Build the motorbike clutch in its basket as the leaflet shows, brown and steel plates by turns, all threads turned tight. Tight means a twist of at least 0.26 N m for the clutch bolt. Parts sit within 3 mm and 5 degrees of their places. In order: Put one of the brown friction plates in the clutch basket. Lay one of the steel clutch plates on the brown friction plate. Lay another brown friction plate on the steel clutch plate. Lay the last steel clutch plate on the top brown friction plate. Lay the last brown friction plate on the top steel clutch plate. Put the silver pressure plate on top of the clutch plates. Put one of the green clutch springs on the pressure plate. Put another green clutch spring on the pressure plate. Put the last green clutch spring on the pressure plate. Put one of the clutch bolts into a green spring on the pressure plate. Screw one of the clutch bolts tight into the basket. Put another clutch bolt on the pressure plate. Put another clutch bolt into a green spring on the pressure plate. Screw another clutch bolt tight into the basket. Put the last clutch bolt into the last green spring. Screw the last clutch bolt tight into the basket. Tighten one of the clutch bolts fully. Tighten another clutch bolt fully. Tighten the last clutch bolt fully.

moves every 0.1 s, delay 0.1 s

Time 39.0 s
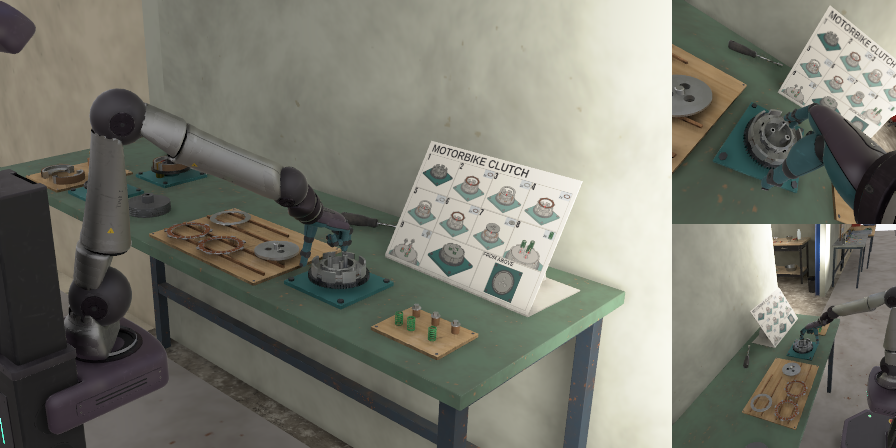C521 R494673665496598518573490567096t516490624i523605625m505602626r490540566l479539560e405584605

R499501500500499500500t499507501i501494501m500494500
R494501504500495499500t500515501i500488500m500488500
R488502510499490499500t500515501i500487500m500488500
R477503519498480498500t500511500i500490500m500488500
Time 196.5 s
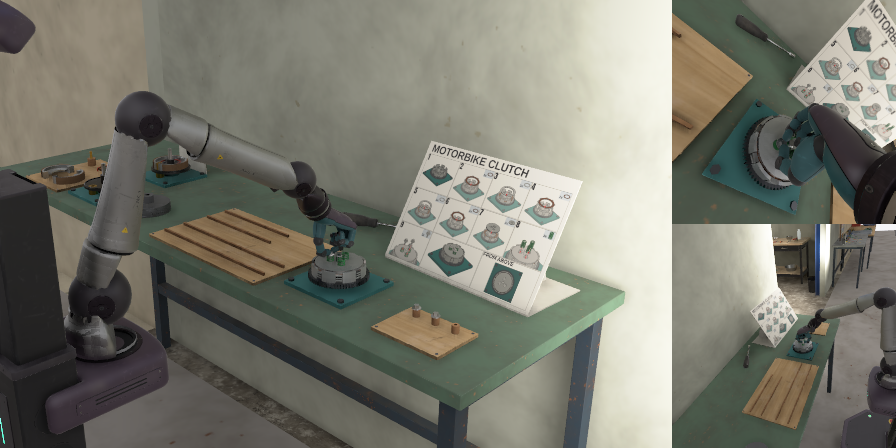C521 R498679674499600500574501567000t517536605i519557607m506545565r490542558l478541553e413587613

R498504499500542500500
R498504499500546500500
R498504499500550500500
R498504499499556499500
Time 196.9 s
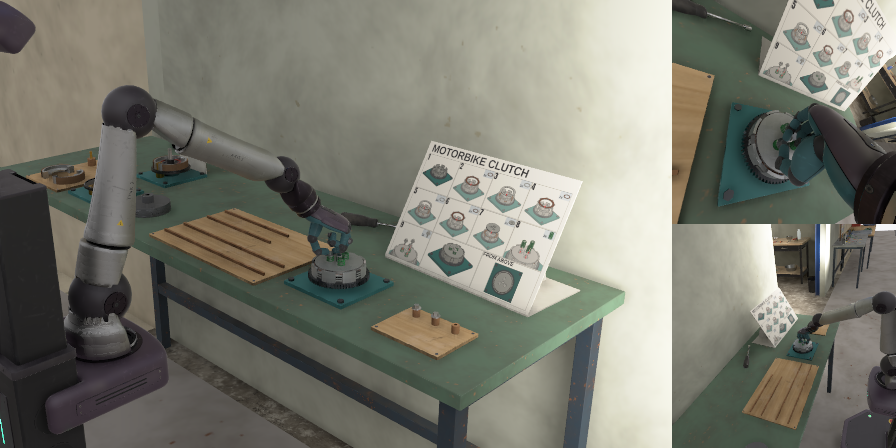C521 R497680674499600501597501526000t517536605i519557607m506545564r490543557l478541552e405586623

R498504499499563499500m500501499r499501499l500501499
R498504500498562499500
R498504500499545499500
R498504500499525499500
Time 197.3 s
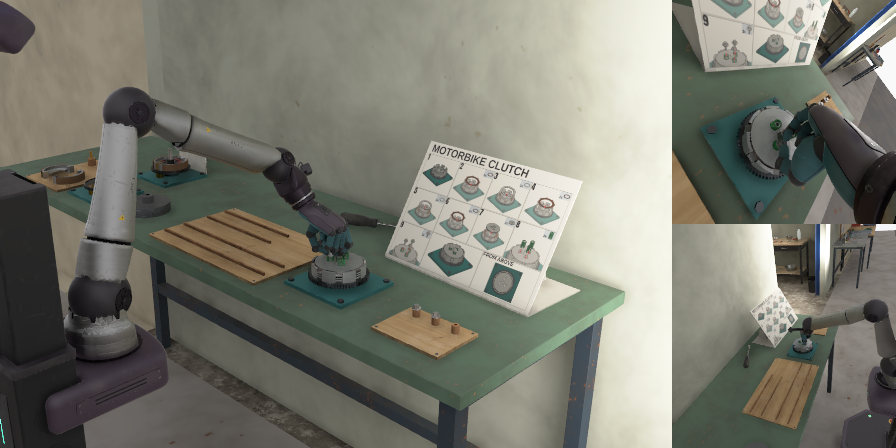C521 R497680674499600501593501462000t516536605i519557606m506545563r490543556l478542551e402591638

hold
hold
hold
R499508500
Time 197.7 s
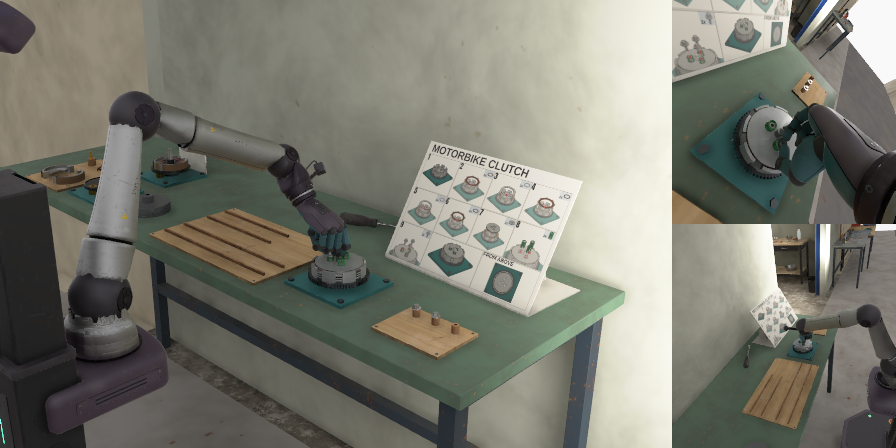C521 R497680674501600500582499443000t516536605i519557607m506546563r489544556l478542551e403594644

R499512500500502501500t504513494i502488494m500499500
R499512500500513501500t504516492i503485492
R499512501500525501500t503517491i502485492
R500512502500536500500
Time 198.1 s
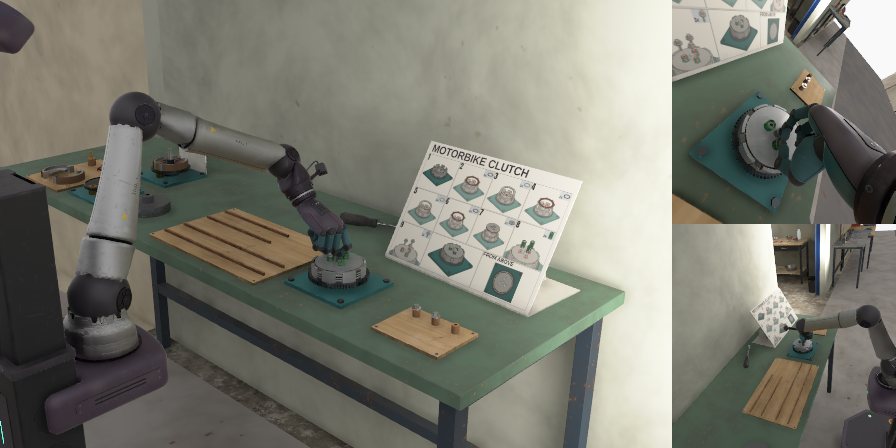C521 R497680674501600500579500438000t517536605i521556606m506545563r489544556l478542551e403594645

R499512501499540501500
R499512501499542501500
R499512501500542501500
R499512501500542501500
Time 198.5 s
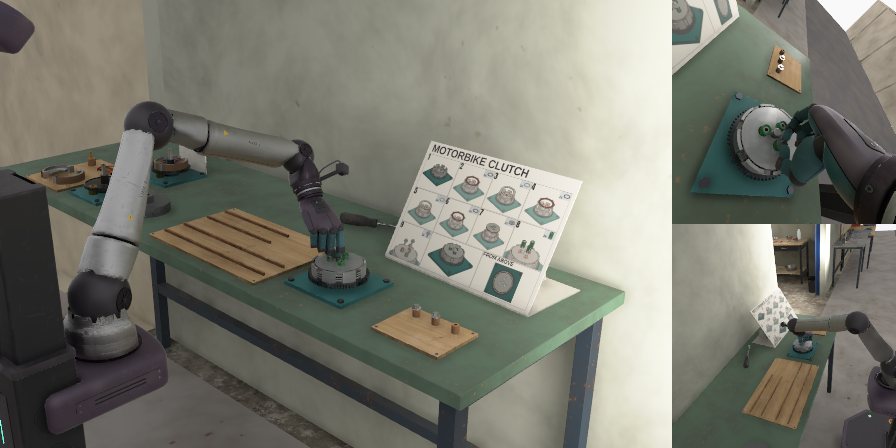C521 R496680674501600500546500411000t516536605i519557606m506545563r489544556l478542551e407601654

R499512501500540501500
R499512501500529501500
R499511500
R500507500500507501500
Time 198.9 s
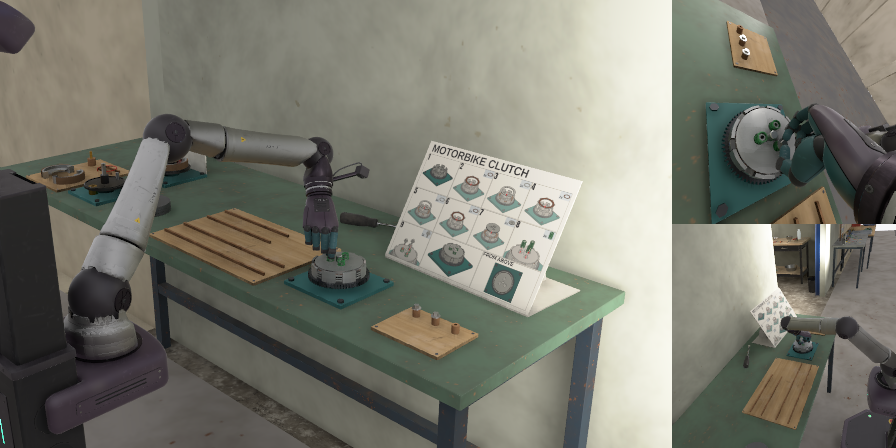C521 R496680674501600500508500400000t515536605i519557606m506545563r489544556l478542551e414609661

R500503500t504513494i502488494
R500502500t501505498i500496498
R499500500t500499500i500501500
R499495500t500496501i500503500
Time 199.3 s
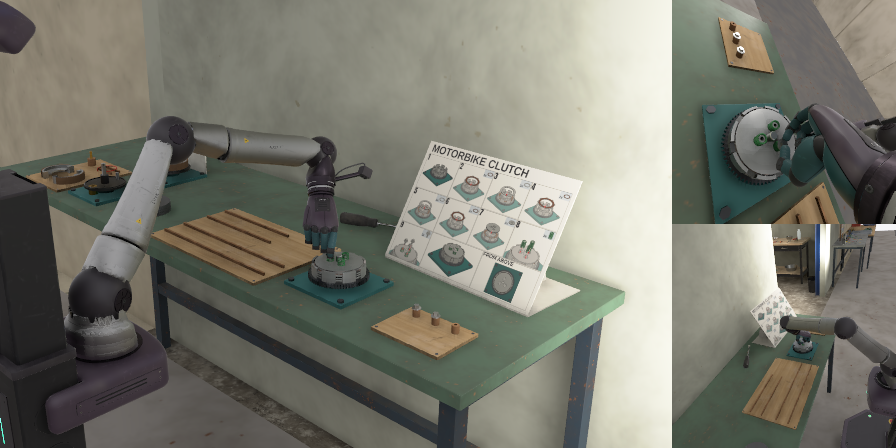C521 R496680674500600500505500400000t515536605i519557606m506545563r489544556l478542551e416610662

R499489500
R500483499t500498500
R500481499500500500500t502500500i500502501m500499505r500500503l500499501
R500486499t502500500i499502501m500499506r500498506l501498505
